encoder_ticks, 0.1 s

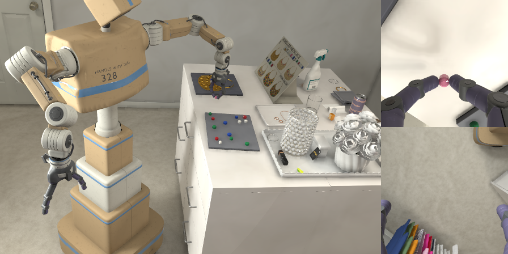R joints -47 138 11 79 -48 38 30, 405 -525 176, 0 0 -100, 0 100 0, 126, tips 0 -74 146, 0 74 147. L joints 94 88 -109 94 -75 0 -86, 252 579 60, 0 -1 -100, 100 -1 0, 11, tips 0 14 146, 0 -14 146. Torso joints 622. Base. Camera 1188 -994 1071, -47 68 -56, 78 62 9
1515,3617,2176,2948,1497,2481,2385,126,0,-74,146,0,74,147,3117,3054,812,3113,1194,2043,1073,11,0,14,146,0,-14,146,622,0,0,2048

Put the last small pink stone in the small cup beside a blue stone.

1515,3617,2176,2948,1497,2481,2385,126,0,-74,146,0,74,147,3105,3107,824,3032,1196,2056,1044,0,0,12,145,0,-12,146,622,0,0,2048
